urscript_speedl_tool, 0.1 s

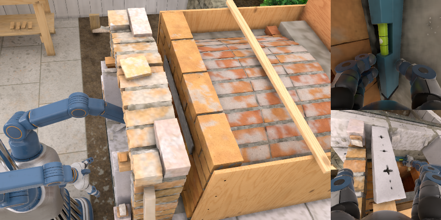R -198 1167 545, 47 81 35, -37 -18 91, 115, tips 0 -72 115, 15 71 117, -15 71 118. L 95 1462 973, 67 73 13, -72 68 -14, 32, tips 0 28 116, 15 -27 117, -15 -27 117. Camera 1513, 7 78 62, 100 -9 0

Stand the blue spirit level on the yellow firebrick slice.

speedl(in_tool([0.000, 0.000, 0.000, 0.00, 0.00, 0.00]), a=5) # right
rq_move(0) # right
set_thumb([0.000, 0.000, 0.000]) # right
set_index([0.000, 0.000, 0.000]) # right
set_middle([0.000, 0.000, 0.000]) # right
speedl(in_tool([0.002, 0.006, 0.008, 0.03, 0.02, -0.02]), a=5) # left
rq_move(183) # left
set_thumb([0.000, 0.000, 0.000]) # left
set_index([0.000, 0.000, 0.000]) # left
set_middle([0.000, 0.000, 0.000]) # left
